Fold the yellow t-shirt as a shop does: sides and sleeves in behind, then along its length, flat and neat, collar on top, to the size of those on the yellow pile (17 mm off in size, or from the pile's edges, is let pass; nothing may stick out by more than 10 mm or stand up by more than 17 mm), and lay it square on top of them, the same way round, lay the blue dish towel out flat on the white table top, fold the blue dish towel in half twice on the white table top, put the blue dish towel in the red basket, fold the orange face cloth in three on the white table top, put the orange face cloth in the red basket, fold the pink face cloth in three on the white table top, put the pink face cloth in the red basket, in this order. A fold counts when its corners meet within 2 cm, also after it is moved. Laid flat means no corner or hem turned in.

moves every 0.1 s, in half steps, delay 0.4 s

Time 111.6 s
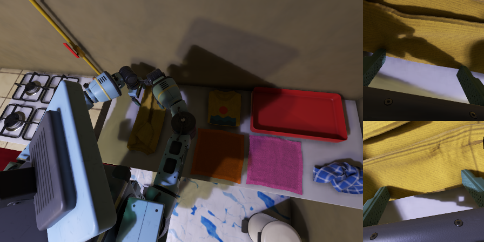C569 R454722369500600500520500598110e488657302 L416722375500600500481500402110e362656322

R500510500 L501510498
R500510500 L500510500
R500510500 L500510500
hold
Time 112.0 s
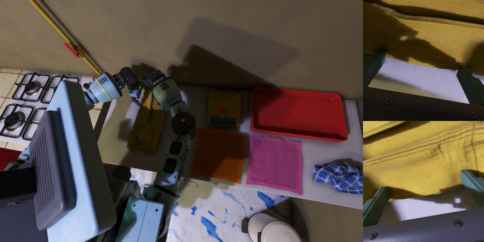C569 R454724369500600500520500598110e488657301 L416724375500600500481500402110e362657322

R500510500
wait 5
R500494500 L500494500
R501478498 L501476498
R500462485502500501500 L498460486
R495454467 L494454469
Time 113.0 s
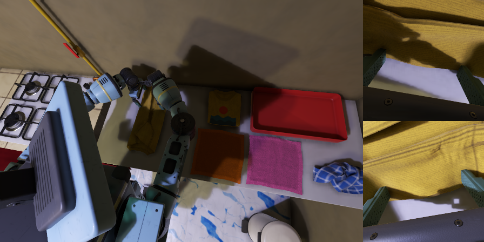C569 R453724369500600500520500598110e487658301 L417724375500600500481500402110e363658321

R493464448 L492464450
R490482440 L491482441500502500500
R493494448e538494484 L491494448e455494506
R495498463e525494489 L493498462
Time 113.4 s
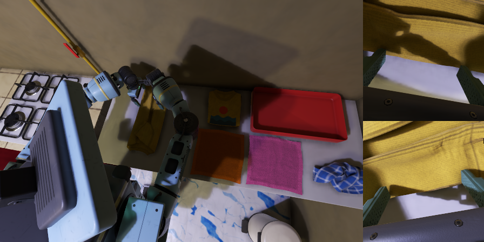C569 R453719367500600500520500598110e490656301 L416719373500600500481500402110e360656323

R497498481 L497498481
hold
L500500500
hold
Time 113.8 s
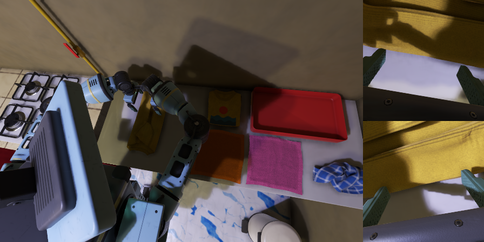C569 R452715356500600501520499598110e500654297 L414715362500600501480501402110e348654325

R499500497500500500494 L499500497500500500494
R497500483 L497498483
R494498464500500500494 L494496464500500500494
R490494445500500500494 L490494445
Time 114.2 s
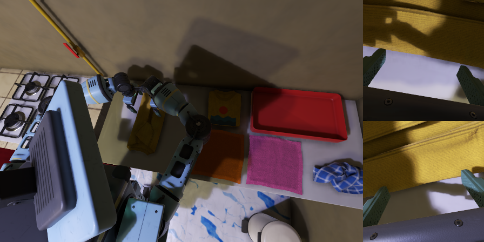C569 R451715354500600500520500598110e502654297 L414715360500600500480500402110e346653325

R487492433 L487492431500500500494
R485492425499500502494 L487492426
R484492425e528494482 L488494424497500501494e470494499
R485492425500500500494 L488494424
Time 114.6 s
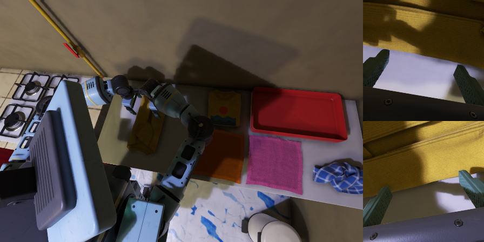C569 R450714349500600501520499598098e504654295 L413714355500600501480501402100e343653325

R485492425 L487492426498500499494
R484494425498500499494 L485494425
R484494425 L487494426500500500494
R485496425497500501494 L487496426
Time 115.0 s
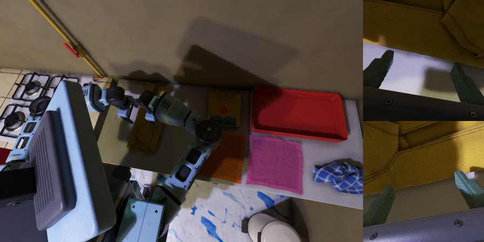C569 R447712333500600501520499598086e510654291 L410712339500600500480500402088e336653325

R485498425e510500492 L488500424497500501494e494500499
R485502425500500500494e509498495 L487504426
R485508425 L488506429499500502494
R485512425499500502494 L488512429
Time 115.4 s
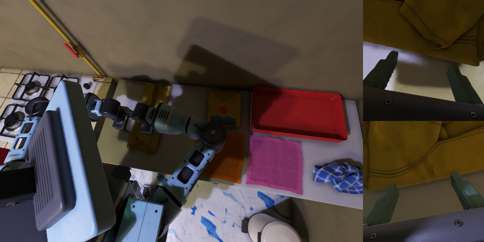C569 R444711319500600501520499598080e514654289 L408711325500600501480501402076e331654325

R486514430 L490516434500500500494
R488514444498500499494 L493514448
R491510461 L494510464498500499494
R496506480500500500494 L496506480
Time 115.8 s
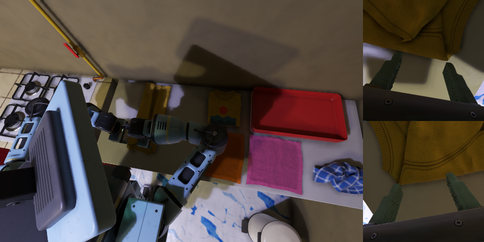C569 R440712301500600501520499598062e516654287 L405712308499600500480500402064e330654325

L499502493500500500494
R500500500500500500494
L502500501500500500494
R500500500498500499494
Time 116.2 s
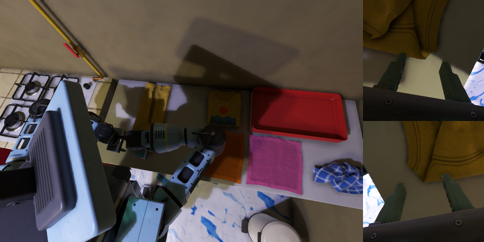C569 R438714291500600501520499598056e515658287 L403714298500600500480500402052e331658324

L500500500500500500494
R500500500500500500494
L500500500500500500497
R500502500 L500502500
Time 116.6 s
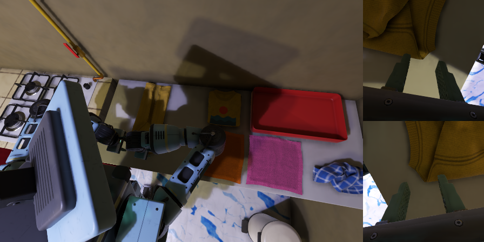C569 R438715290500600501520499598038e514658287 L403715297500600500480500402040e331658324

R501512498 L501510498
R502522496 L500522496
R502530496 L499530493
R502532496 L499534493
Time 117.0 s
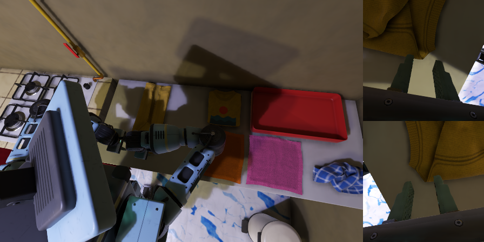C569 R438715290500600500520500598032e514658287 L403715297500600500480500402031e331658324

R501528494 L498528495
R500518496 L499518497
R499508497 L499510497
R500504500
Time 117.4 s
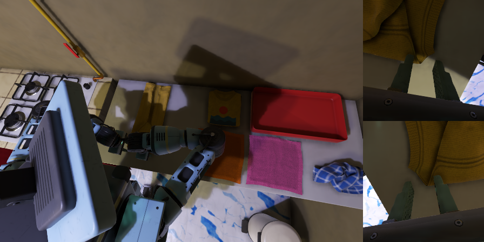C569 R438720289500600500520500598032e515661287 L403720296500600500480500402031e331661324

hold
R500500500
hold
R500502500 L500502500
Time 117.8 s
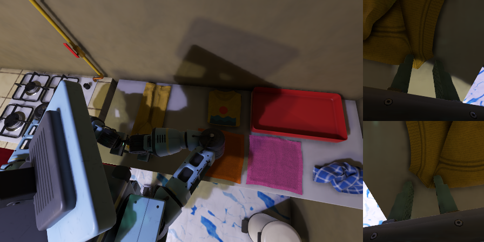C569 R438723288500600500520500598032e515663286 L403723295500600500480500402031e331663323

R500504500 L500504500
R500506500 L500506500
R500506500 L500506500
R500506500 L500506500
R500506500
hold
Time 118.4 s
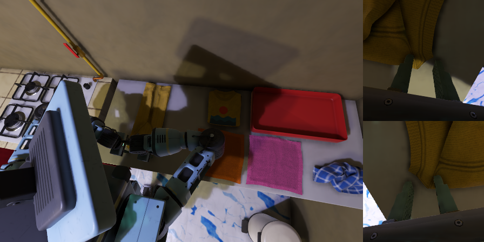C569 R438724288500600500520500598032e515664286 L403724295500600500480500402031e331664323

R500504500 L500504500
hold
L500504500
R500506500
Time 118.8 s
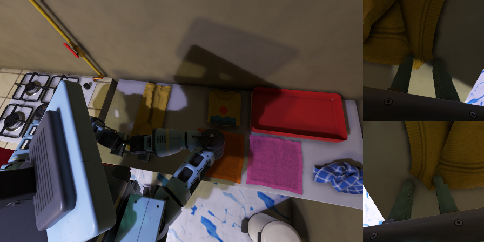C569 R438725288500600500520500598032e514664286 L403724295500600500480500402031e331664323

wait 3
R500504500499500502497 L500504500497502501497
R500504500499500502496
L500504500500500500497
R501504498497500501497
L498504499498500499497
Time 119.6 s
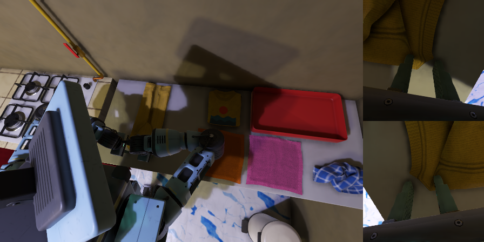C569 R438725288501600501520499598032e514664286 L403724295500600501480501402031e331664323

R501506498498500499497
L499506497497500501497
R501504498498500499497
L499504497499500502497
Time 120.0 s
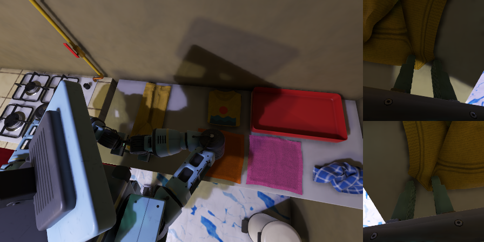C569 R438725289500600501520499598025e515664285 L403724296500600501480501402026e331664323

R501504498499500502497
L499506497498500499497
R501506498498500499497
R501506498498500499500 L499504497497500501497
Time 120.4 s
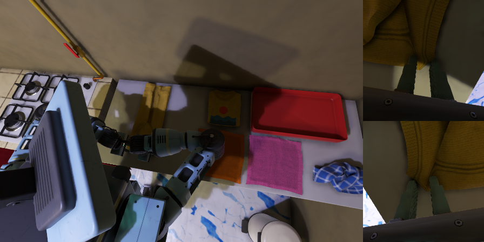C569 R438725289500600501520499598020e514664285 L403724296500600501480500402020e331664323

R499504497498500499497
L499506497499500502497
R500506500499500502497
L499504497498500499497
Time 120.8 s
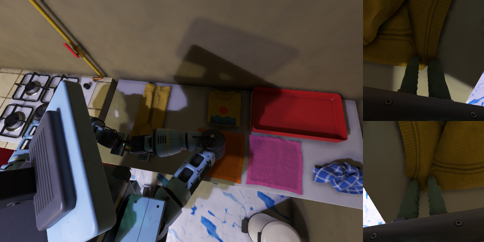C569 R438725289500600501520499598014e515664285 L403724296500600501480501402015e331664323

R501504498498500499497
R501504498498500499500 L498506499
R500506500
hold
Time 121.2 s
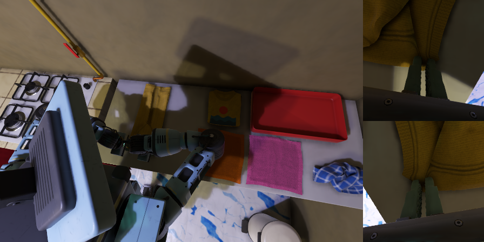C569 R438725289500600501520499598008e515664285 L403724296499600501480501402008e332664323

hold
hold
hold
R501504498
hold
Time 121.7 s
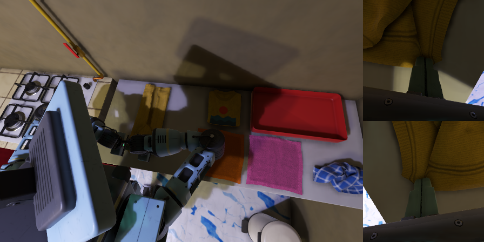C569 R438725288500600500520500598000e515664285 L403724296500600501480501402001e331664323

L498504499
R500506500
hold
L498506499
R500504500
hold
hold
R500506500
hold
hold
hold
R500504500
hold
hold
hold
R500506500
hold
hold
hold
R500504500
hold
hold
R500506500
hold
hold
hold
hold
R500504500
hold
hold
R500506500
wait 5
R500504500
hold
hold
R500498500 L498498499
R500490500 L498490499
R500480500 L498480499499500502500
R501472503 L499474502
R503474512 L501476512
R506484520 L502484521
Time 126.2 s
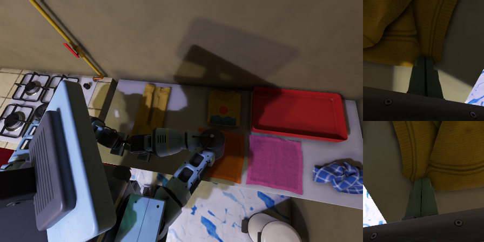C569 R438724289500600500520500598000e515664285 L403724296500600500480500402001e331664323

R506492520 L501492522
R504498515 L499498517
L500500509
hold
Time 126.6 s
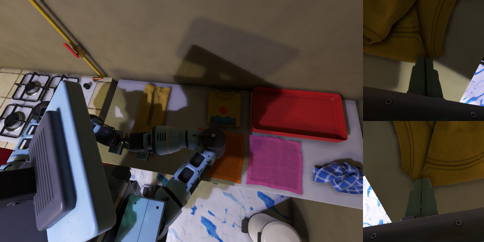C569 R438719289500600500520500598000e515662286 L403719297499600500480500402001e331661323

R500500500
hold
R500502500500498500527 L498502499500500500526
R500504500 L498506499
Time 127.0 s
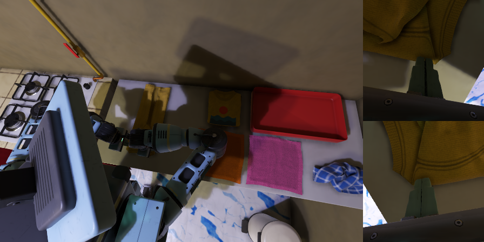C569 R439718293500600500520500598000e516661286 L403718300499600500480500402001e330660324

R500508500500500500500 L500510500
R500514500 L500512500
R500516500 L500514500
R500512500 L500514500
R500508500 L500510500
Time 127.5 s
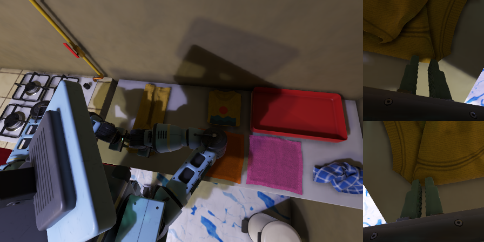C569 R439719293500600500519500598015e516661286 L403719300499600500480500402024e330661323

R500506500
L500502500
hold
hold
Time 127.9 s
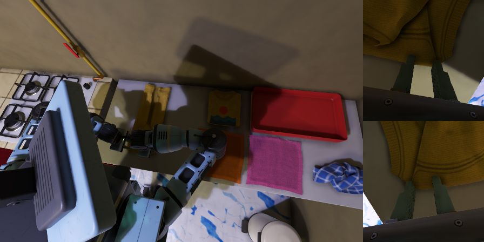C569 R439722293500600500519500598027e516662285 L403722300499600500480500402027e330662323

hold
R500502500 L500502500
R500504500 L500504500
R500506500 L500506500
R500508500 L500508500
R500508500 L500508500
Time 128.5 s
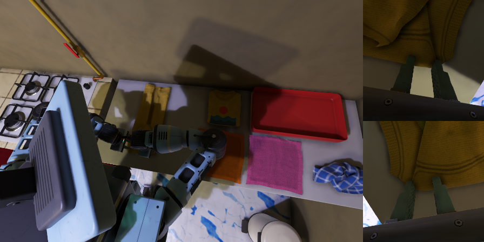C569 R439722293500600500519500598027e516663285 L403722300499600500480500402027e330663323

R500506500 L500506500
R500506500 L500506500
R500506500
R500506500 L500504500
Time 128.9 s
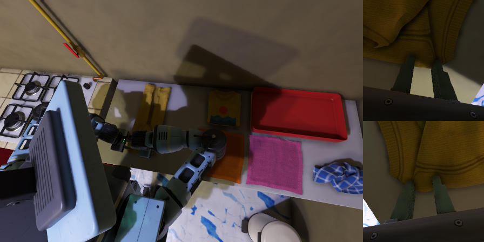C569 R439723293500600500519500598027e516663285 L403724300499600500480500402027e330663323

L500506500
hold
hold
hold
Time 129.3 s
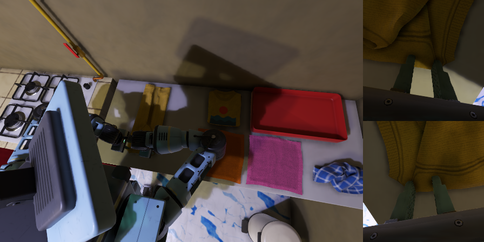C569 R439725293500600500519500598027e516664285 L403724300499600500480500402027e330664323

R500506500500500500497 L500506500498500499497
R500504500500500500508
R500504500497500501497 L500504500499500502497
R500506500 L500506500499500502500
R500506500500500500497 L499506497500500500497
hold
R501506498500500500497 L498506499497500501497
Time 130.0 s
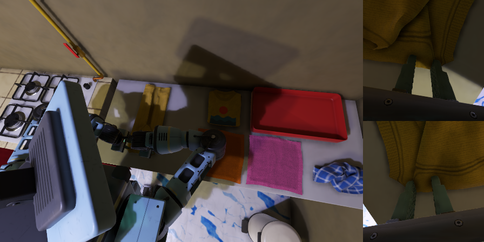C569 R439725293500600501519499598025e515664285 L403724300500600500480500402024e330664323

L498506499497500501500
R501504498497500501497 L498506499499500502497
hold
R500506500500500500497 L500506500500500500497
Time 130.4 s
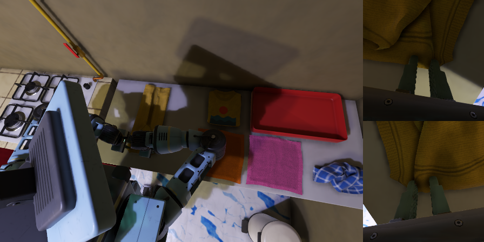C569 R439725293500600501519499598019e515664285 L403724300500600501480500402019e330664323

hold
R501506498498500499497 L498506499497500501497
hold
R501506498500500500497 L498506499500500500497
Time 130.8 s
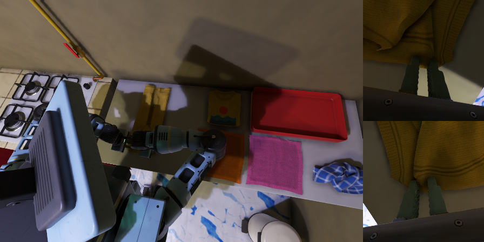C569 R439725293500600500519500598015e516664285 L403724300499600500480500402014e330664323

L499506497500500500500
hold
hold
hold
